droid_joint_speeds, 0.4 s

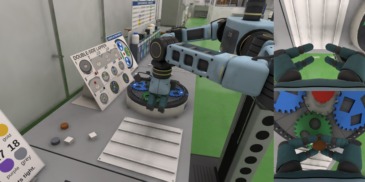R joints 78 4 -86 89 -101 93 77, 397 72 98, -1 -1 -100, -99 -13 1, 6, tips 19 -11 107, 19 11 108, -19 10 107, -19 -10 108. L joints 97 81 -95 125 -88 90 -53, 384 311 154, 1 0 -100, -13 -99 0, 25, tips 19 21 110, 19 -21 109, -19 -21 109, -19 21 109. Torso joints 681. Base. Camera 376 834 503, 14 -87 -47, -98 -17 3

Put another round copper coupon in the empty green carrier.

[-0.04, -0.01, -0.05, -0.02, -0.06, -0.06, -0.01, 1.00, 0.000, 0.000, 0.000, 0.000, -0.003, -0.003, 0.000, 0.000, 0.000, 0.000, 0.000, 0.000, 0.00, 0.00, 0.00, 0.00, 0.00, 0.00, 0.00, 0.77, 0.000, 0.000, 0.000, 0.000, 0.000, 0.000, 0.000, 0.000, 0.000, 0.000, 0.000, 0.000, 0.000, 0.000, 0.000, 0.000]
